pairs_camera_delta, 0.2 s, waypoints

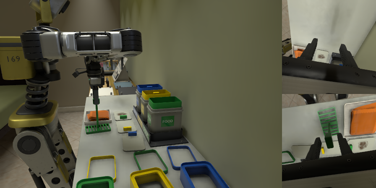R -220 32 984, 1 96 27, -32 -25 91, 42. L -164 -179 1381, 0 96 27, 98 -6 21, 58. Base. Camera 457, 0 -96 -27

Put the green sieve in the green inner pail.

R: position x=+0 y=-1 z=+0 grip=-35 | L: position x=+1 y=+0 z=-1 rotation rx=-0.3 ry=-0.1 rz=+0.2
